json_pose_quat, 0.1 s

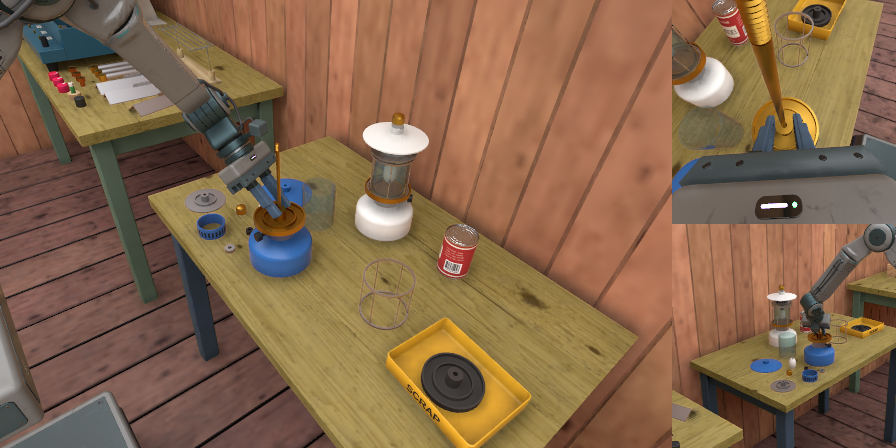R 635 1 134, 28 -61 -74, -90 -43 1, 25. Base. Camera 257 -586 661, 52 58 -63, 77 -64 5
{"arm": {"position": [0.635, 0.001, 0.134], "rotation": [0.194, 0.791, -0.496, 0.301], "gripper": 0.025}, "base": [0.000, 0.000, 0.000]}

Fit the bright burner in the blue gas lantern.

{"arm": {"position": [0.635, 0.001, 0.129], "gripper": 0.019}}
